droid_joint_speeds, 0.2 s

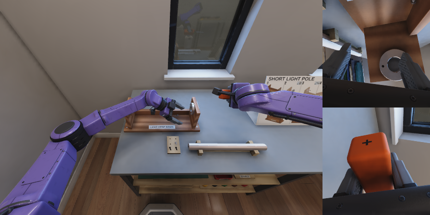R joints 163 57 24 127 -102 -70 -172, 559 -324 267, 79 -26 -55, 57 0 82, 46. L joints 78 19 96 74 102 57 93, 567 -109 110, -1 -80 -60, 94 -22 28, 86. Torso joints 687. Base. Head 0 45. Camera 132 0 605, 71 0 -71, 0 -100 0

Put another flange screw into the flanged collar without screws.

[0.00, -0.01, 0.00, 0.00, 0.00, 0.00, 0.01, 0.61, 0.43, 0.03, -0.44, 0.40, -0.46, 0.30, -0.09, 0.46, 0.000, 0.000, 0.000, 0.00, 0.00, 0.00]
